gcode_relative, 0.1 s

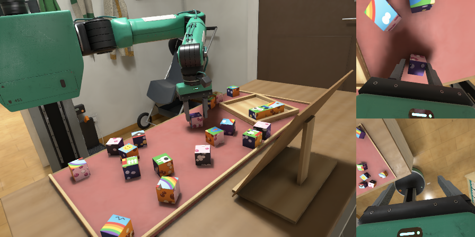R 514 -199 331, 0 0 -100, 0 -100 0, 110. L 406 453 45, 0 1 -100, -27 -96 -1, 52. Base. Camera 1077 73 385, -83 38 -41, 46 88 -11

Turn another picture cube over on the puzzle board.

T2 G91 G1 X-1.6 Y-1.4 Z0.0
